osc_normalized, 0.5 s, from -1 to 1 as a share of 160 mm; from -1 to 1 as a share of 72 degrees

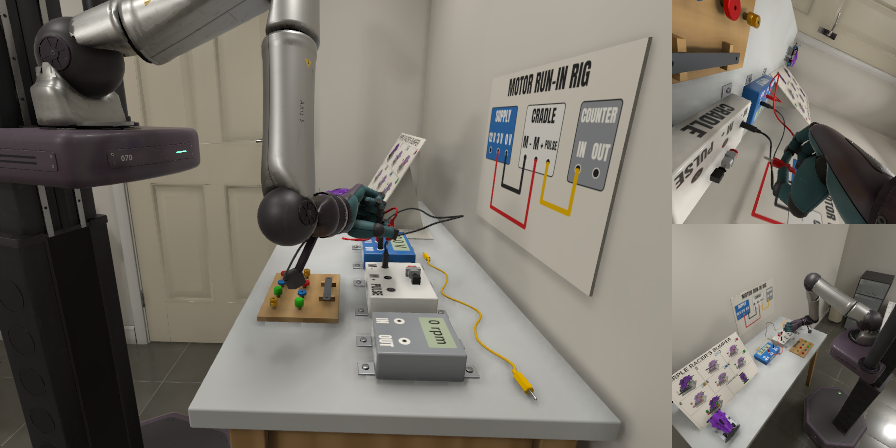R 547 141 131, 83 49 -27, -48 87 8, 0, tips 18 35 105, 19 53 108, 7 45 62, -10 43 56, -22 42 51. Base. Camera 628 -470 315, -28 92 -28, 95 30 1

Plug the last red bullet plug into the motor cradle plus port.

[0.008, 0.004, -0.058, -0.007, -0.004, 0.002, 1.00, 0.000, 0.000, 0.000, 0.000, 0.000, 0.000, 0.000, 0.000, 0.000, 0.000, 0.000, 0.000, 0.000, 0.000, 0.000, 0.000, 0.000, 0.000]
